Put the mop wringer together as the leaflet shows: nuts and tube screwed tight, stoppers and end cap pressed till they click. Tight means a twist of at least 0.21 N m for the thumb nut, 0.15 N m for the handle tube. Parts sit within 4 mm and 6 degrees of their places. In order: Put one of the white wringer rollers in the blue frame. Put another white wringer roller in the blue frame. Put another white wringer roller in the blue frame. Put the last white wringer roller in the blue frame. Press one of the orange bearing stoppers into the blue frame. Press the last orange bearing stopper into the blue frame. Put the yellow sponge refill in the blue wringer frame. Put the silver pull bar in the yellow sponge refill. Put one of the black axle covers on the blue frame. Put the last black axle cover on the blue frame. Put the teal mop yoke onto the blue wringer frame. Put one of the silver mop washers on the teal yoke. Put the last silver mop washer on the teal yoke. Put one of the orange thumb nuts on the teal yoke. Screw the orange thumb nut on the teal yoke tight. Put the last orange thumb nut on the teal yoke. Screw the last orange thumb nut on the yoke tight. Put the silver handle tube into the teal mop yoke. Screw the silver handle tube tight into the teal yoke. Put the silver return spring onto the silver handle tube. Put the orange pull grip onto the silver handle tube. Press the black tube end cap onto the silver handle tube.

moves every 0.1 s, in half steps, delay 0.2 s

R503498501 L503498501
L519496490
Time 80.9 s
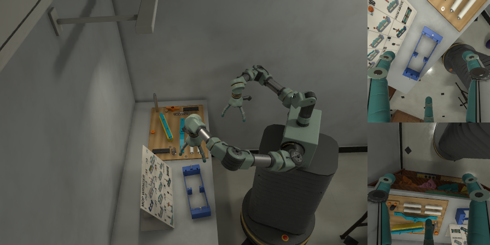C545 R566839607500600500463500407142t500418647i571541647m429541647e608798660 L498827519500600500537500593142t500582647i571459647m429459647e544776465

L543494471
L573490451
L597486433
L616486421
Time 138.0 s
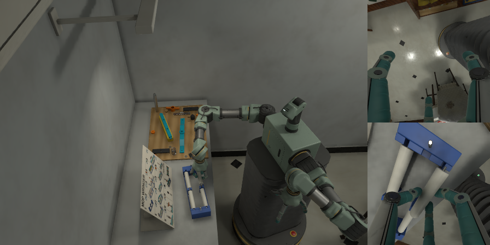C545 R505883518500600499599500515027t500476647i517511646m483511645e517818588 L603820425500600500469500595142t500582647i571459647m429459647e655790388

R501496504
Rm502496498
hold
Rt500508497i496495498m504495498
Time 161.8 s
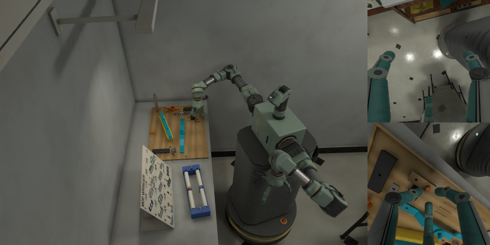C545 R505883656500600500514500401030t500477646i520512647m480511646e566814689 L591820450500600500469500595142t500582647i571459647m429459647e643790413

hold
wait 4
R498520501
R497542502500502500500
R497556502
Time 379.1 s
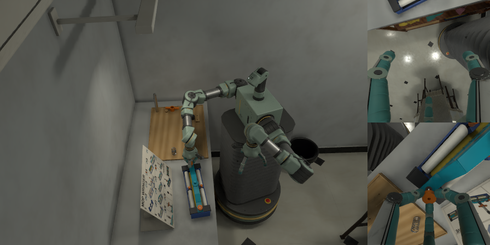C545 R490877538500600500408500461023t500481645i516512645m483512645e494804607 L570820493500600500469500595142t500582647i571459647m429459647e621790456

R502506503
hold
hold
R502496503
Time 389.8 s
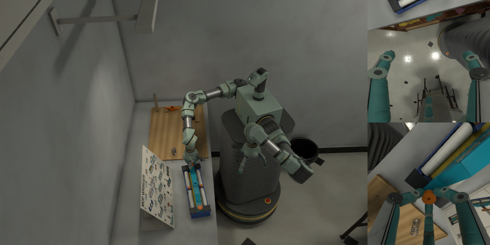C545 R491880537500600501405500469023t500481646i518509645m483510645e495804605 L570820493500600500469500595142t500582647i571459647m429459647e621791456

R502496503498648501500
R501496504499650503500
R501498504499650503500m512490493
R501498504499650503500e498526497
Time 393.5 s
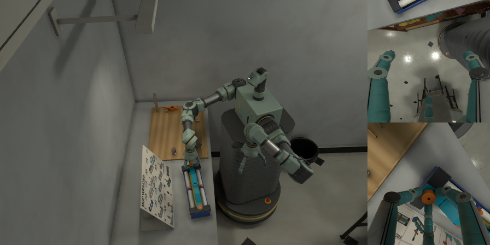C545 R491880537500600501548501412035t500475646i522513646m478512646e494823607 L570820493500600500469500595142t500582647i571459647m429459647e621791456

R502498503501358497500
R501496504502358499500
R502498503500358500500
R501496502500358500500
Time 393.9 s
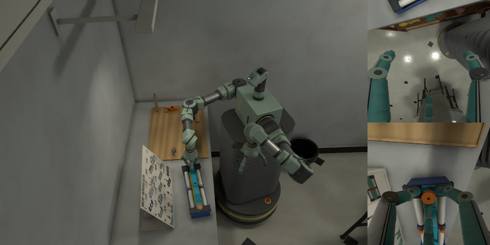C545 R491880537500600501594500467038t500473646i523513646m476514646e493820607 L570820493500600500469500595142t500582647i571459647m429459647e621791456

R501496502499358498500
R501496502501356497500
R502498503501356497500
R502498503500358500500e503488493
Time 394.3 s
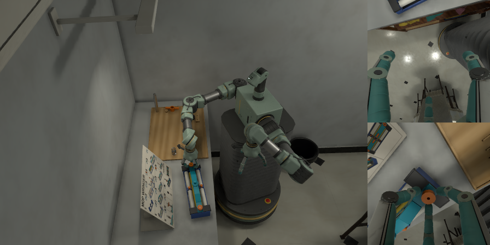C545 R491880537500600501583500557038t500472646i523513646m476514646e493814607 L570820493500600500469500595142t500582647i571459647m429459647e621791456

R502498503500358500500
R501496502499358498500
R502496503501356497500
R501496502501356497500
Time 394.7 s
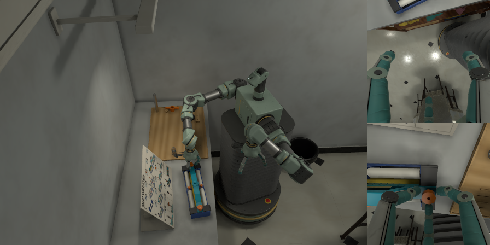C545 R491880537499600501513499599038t500472646i523513646m476514646e494811607 L570820493500600500469500595142t500582647i571459647m429459647e621791456

R502496503500356500500
R501496502500358500500
R502498503500358500500
R501498502501358497500
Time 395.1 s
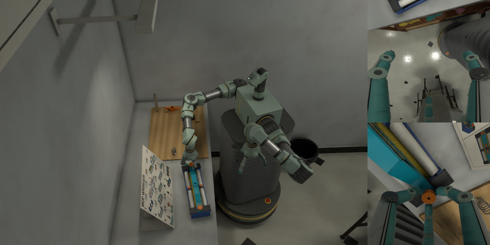C545 R491880537500600501435499576038t500472646i523513646m476514646e494807606 L570820493500600500469500595142t500582647i571459647m429459647e621791456

R501498504501356497500
R501498504501356497500t500504500i498499500m503499500
R502496503499358498500t500505500i497498500m503498500
R501496502500366500500m503498500
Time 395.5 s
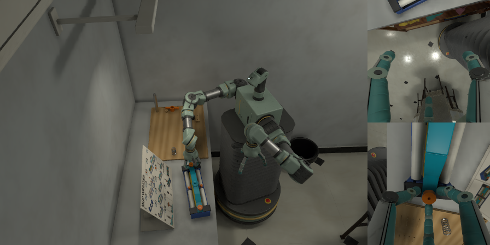C545 R491880537500600501400500503038t500473646i523513646m476514646e495804605 L570820493500600500469500595142t500582647i571459647m429459647e621791456

R501498502500404500500t500505500i497498500m503498500
R501498502500448500500t500504500i497498500m503498500
Ri497498500m503498500
Rt500501500i499500500m501500500
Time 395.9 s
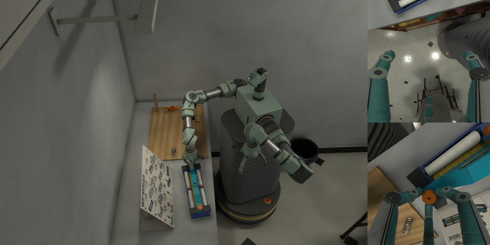C545 R491880537499600501419500441030t500478646i520511646m479512646e495803605 L570820493500600500469500595142t500582647i571459647m429459647e621791456

Rt500505498i495498498m505497498
Rt500508496i491495495m510495495
R502498503500524500500t500509496i490494495m511494495e499512498
R502498503500568500500
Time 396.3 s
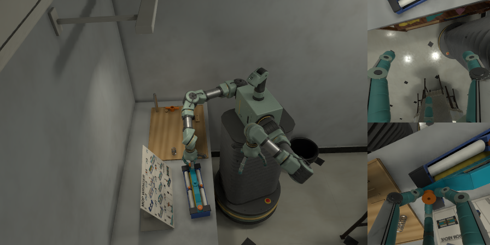C545 R491880537500600501424500435025t500480646i517510646m482510646e495803605 L570820493500600500469500595142t500582647i571459647m429459647e621791456

R502496503498610501500i491495496m509495496
R501496502499634503500
R501496502499642503500
R501496502498644501500t500509496i489494495m510493495
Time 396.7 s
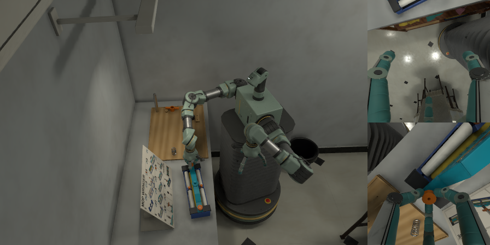C545 R491880537500600501402500480024t500481646i518510646m483511646e495804605 L570820493500600500469500595142t500582647i571459647m429459647e621791456

R501496504498644501500t500510495i488493494m512492494
R501498504498642501500t500512495i486492493m513492493e497520502
R501498504499642503500i486493493
R501496504499644503500
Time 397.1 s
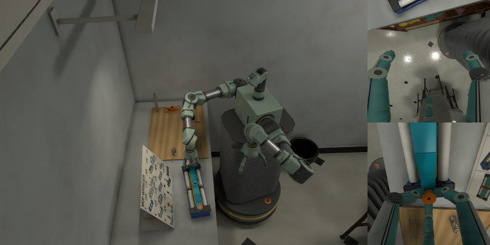C545 R491880537500600501414499551023t500481646i518509645m483510645e494806606 L570820493500600500469500595142t500582647i571459647m429459647e621791456

R501496504500644500500
R501498504500644500500
R501498504500644500500e499526498
R501498504499644503500
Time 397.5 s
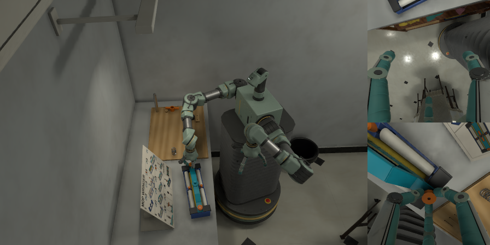C545 R491880537500600501490499600023t500481646i518509645m483510645e494809607 L570820492500600500469500595142t500582647i571459647m429459647e621791456

R501498504499644503500
R502498503501644502500
R502498503500644500500
R503498505500644500500e501530497 Le499502498
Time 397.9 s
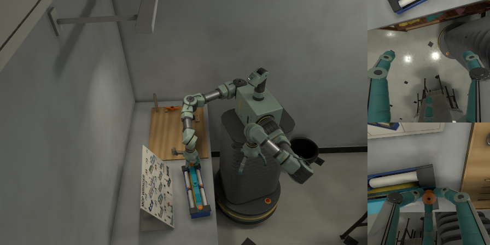C545 R491880537499600501560500580023t500481646i517509645m483510645e493812607 L570820493500600500469500595142t500582647i571459647m429459647e621791456

R503498505498642501500
R503498505499642503500
R503498505501644502500
R502498503500644500500
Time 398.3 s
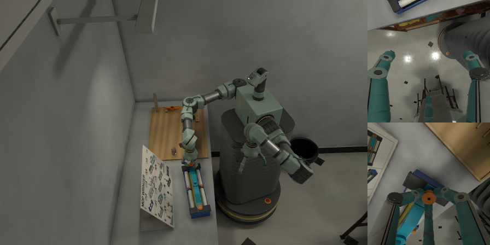C545 R490880537499600501600501499023t500481646i517509645m483510645e493818608 L570820493500600500469500595142t500582647i571459647m429459647e621791456

R502498503500644500500
R504498502498642501500e506538494
R504498502498642501500
R504498502498644501500
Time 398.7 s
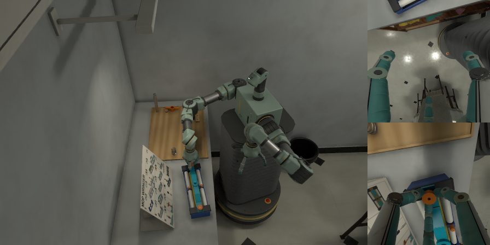C545 R490880537500600501574501432023t500481646i517510645m483510645e493821607 L570820493500600500469500595142t500582647i571459647m429459647e621791456

R504498502500644500500
R504498502500644500500
R502498503500618500500
R502498503500574500500
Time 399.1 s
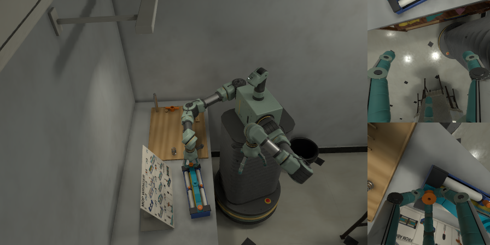C545 R491880537500600501499501400023t500481646i517510645m483510645e494827607 L570820493500600500469500595142t500582647i571459647m429459647e621791456

hold
Rt500509496i489493495m510493495
Rt500507497i491495496m508495497
hold
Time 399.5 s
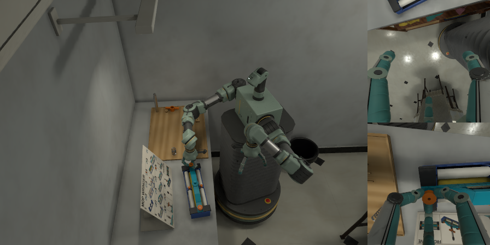C545 R491880537500600501458501409023t500481646i517510645m483510645e495830607 L570820493500600500469500595142t500582647i571459647m429459647e621791456

Rt500506498i493496497m506496497
R501496502499492503500t500502499i498498499m502498499
R501496502500478500500t500499500i501500500m500500499
R501496502500444500500t500498500i502501500m499501500
R501496502500410500500t500497500i503501500m498502500
R501496502500378500500t500496500i504502500m497503500
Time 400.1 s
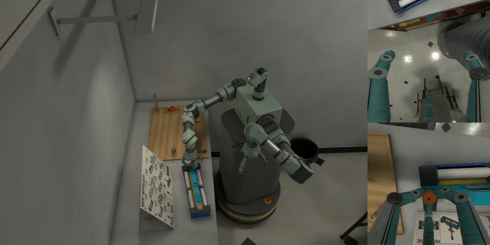C545 R491880537500600501461501408026t500480646i518511646m481510646e495830607 L570820493500600500469500595142t500582647i571459647m429459647e621791456

R502496503500360500500t500495500i504502500m496503500
R501496504499352498500t500496500m497502500e496472498
R502498503501350497500t500497500i502501501
R499498503501348497500m499501501
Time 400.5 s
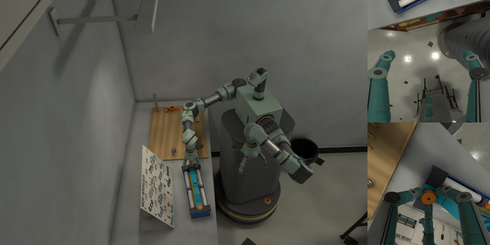C545 R491880537499600501522501402034t500475646i522512646m478512646e494825607 L570820493500600500469500595142t500582647i571459647m429459647e621791456

R501496502500348500500
R501496502500348500500
R502496503500348500500
R502498503501348497500
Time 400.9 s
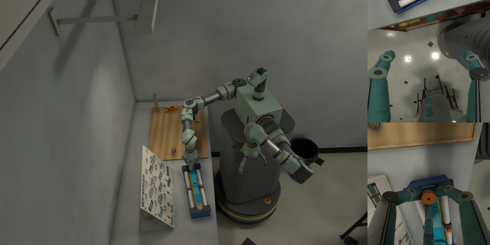C545 R491880537500600501594501466039t500473646i524514647m476514647e493818607 L570820493500600500469500595142t500582647i571459647m429459647e621791456

R502496503501348497500e503480493
R501498502501348497500
R501496502500348500500
R501496502500348500500
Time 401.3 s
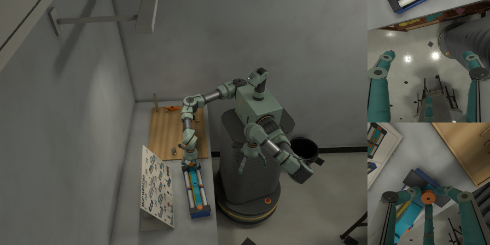C545 R491880537500600501586499551039t500473646i524514647m476514647e493814607 L570820493500600500469500595142t500582647i571459647m429459647e621791456

R502496503499346498500
R502496503499346498500
R502498503501348497500
R499498503500348500500
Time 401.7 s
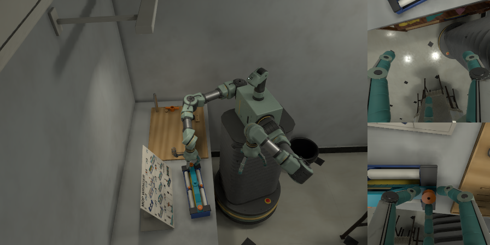C545 R491880537500600501514499599039t500473646i524514647m476514647e494810607 L570820493500600500469500595142t500582647i571459647m429459647e621791456

R501498502500348500500
R502498503500348500500
R502496503501348497500e504492495
R501496502501348497500
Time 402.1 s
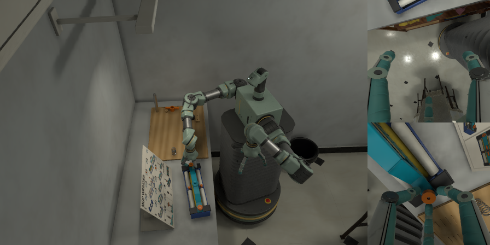C545 R491880537499600501440499580039t500473646i524514647m476514647e494807606 L570820493500600500469500595142t500582647i571459647m429459647e621791456

R501498502501348497500t500504500i496498500m504498500
R501498502500346500500t500505500i495497500m505497500
R501498504500354500500t500505500i495497500m505497500
R502496503500396500500t500505500i495497500m505497500
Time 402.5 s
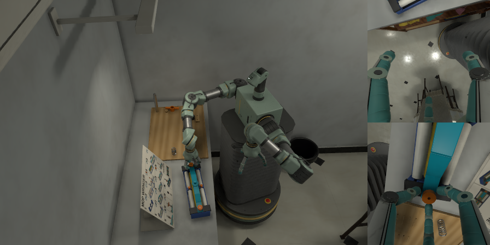C545 R491880537500600501400500493036t500475646i522513647m477513647e495804605 L570820493500600500469500595142t500582647i571459647m429459647e621791456

Rt500502500i497498499m503498499
Rt500505498i492495496m508495496
Rt500509496i487492493m513493493
Rt500510495i486491492m514493492
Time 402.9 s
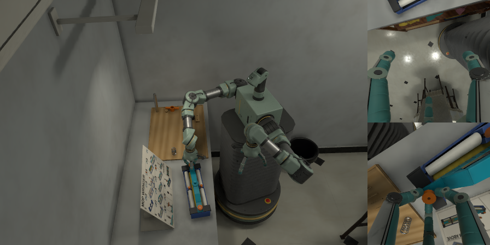C545 R491880537499600501419500441027t500479647i518511647m481510647e495803605 L570820493500600500469500595142t500582647i571459647m429459647e621791456

R502496503i487491493m514493493
R502496503500524500500m513493494
R502496503500568500500t500506497i491492495m510495495
R502496503498610501500
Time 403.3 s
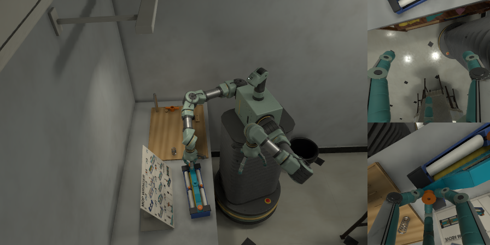C545 R491880537500600501418500443023t500481645i517511646m483510646e495803605 L570820493500600500469500595142t500582647i571459647m429459647e621791456

R502496503498634501500t500507497i489493495m510493495e497518502
R502496503498640501500
R502496503500642500500t500509496i487493493m511492494
R502496503501644502500t500510495i485492492m513491493
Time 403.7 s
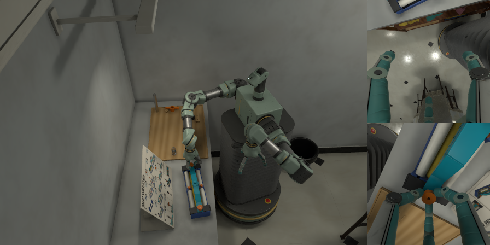C545 R491880537500600501400500498024t500480645i518510646m483510646e495804605 L570820493500600500469500595142t500582647i571459647m429459647e621791456

R501496502499644503500t500511495i484492492
R501496502499644503500
R502496503498644501500e497522499
R502496503498644501500
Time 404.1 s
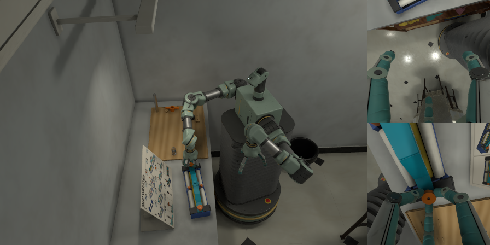C545 R491881537500600501439499579023t500480645i517510646m483510646e494807606 L570820493500600500469500595142t500582647i571459647m429459647e621791456

R501496502498644501500
R501496502499642503500
R501496502501642502500
R502496503501644502500e500528500
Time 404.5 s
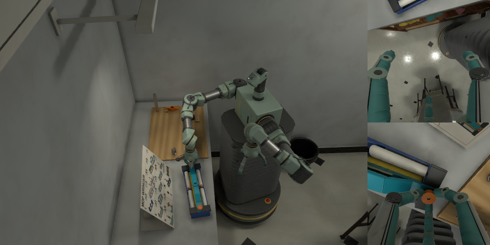C545 R491881537500600501508499600023t500480645i517510646m483510646e494810607 L570820493500600500469500595142t500582647i571459647m429459647e621791456

R501496502498644501500
R501496504498644501500
R501496504498644501500
R501496504501644502500
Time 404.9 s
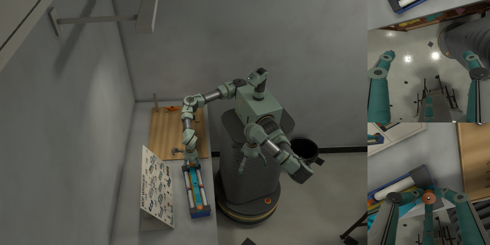C545 R491881537500600501579500561023t500480645i517510646m483510646e493814607 L570820493500600500469500595142t500582647i571459647m429459647e621791456

R502498503501644502500
R501498502501642502500
R501498504498642501500i486491492m513490493
R501496504498644501500
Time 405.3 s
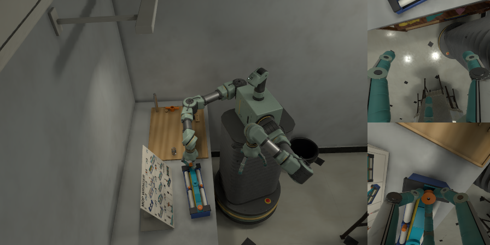C545 R491881537500600501596501471023t500480645i516510646m483510646e493819607 L570820493500600500469500595142t500582647i571459647m429459647e621791456

R501496504498644501500e504536495
R501498504501644502500
R501498504501644502500
R502498503501644502500
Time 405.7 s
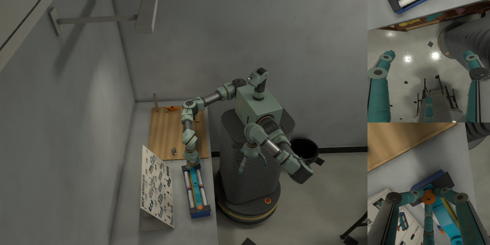C545 R491881537500600501552501415023t500480645i516510646m483510646e493823608 L570820493500600500469500595142t500582647i571459647m429459647e621791456

R502498503498644501500
R502498503498618501500
R502498503500574500500
hold
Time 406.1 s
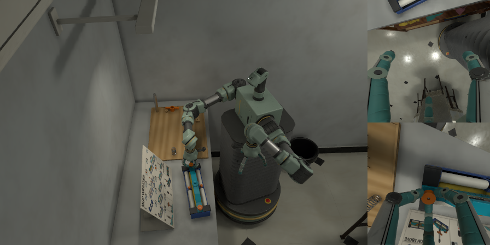C545 R491881537500600501472501404023t500480645i516510646m483510646e494828607 L570820493500600500469500595142t500582647i571459647m429459647e621791456

hold
hold
hold
R502496503500492500500t500508497i490492495m510493495
